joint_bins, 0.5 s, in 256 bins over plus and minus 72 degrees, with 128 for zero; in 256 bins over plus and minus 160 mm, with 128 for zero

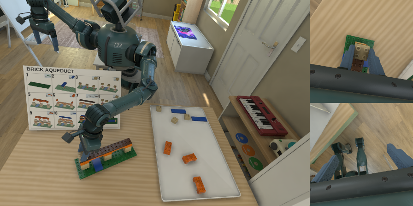R joints 148 47 -116 108 -49 98 -125, 359 -211 1074, 0 0 -100, 0 -100 0, 110. L joints 89 30 -72 43 -96 83 -22, 679 286 899, 27 -19 -94, -55 -83 1, 30. Torso joints 267. Base. Camera 923 599 1526, -72 -22 -66, -42 89 17

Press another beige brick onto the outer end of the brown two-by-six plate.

128 127 128 127 128 128 128 255 124 128 127 128 128 125 127 0 128 128 128 128
